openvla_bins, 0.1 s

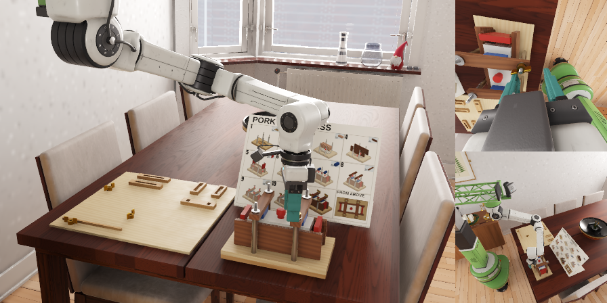R 151 140 1172, -2 94 33, -2 33 -94, 51. Base. Camera 694, 2 -94 -33

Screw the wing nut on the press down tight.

137 129 127 128 128 128 141 128 128 128
